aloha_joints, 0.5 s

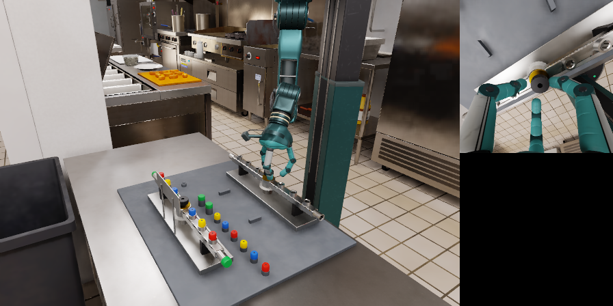R joints -77 6 119 -14 -87 -163, 192 356 106, 0 0 -100, -57 -82 0, 41, tips 0 -27 152, 28 16 154, -23 13 152. Torso joints 637. Base. Camera 395 1237 571, -7 -91 -41, -100 7 0
[-1.340, 0.110, 2.071, -0.237, -1.518, -2.841, 0.28, 0.000, -0.027, 0.152, 0.028, 0.016, 0.154, -0.023, 0.013, 0.152, 0.637, 0.000, 0.000, 0.000]

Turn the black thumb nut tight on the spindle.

[-1.237, 0.068, 2.125, -0.173, -1.512, -2.922, 0.25, 0.000, -0.027, 0.152, 0.023, 0.014, 0.152, -0.023, 0.014, 0.152, 0.637, 0.000, 0.000, 0.002]
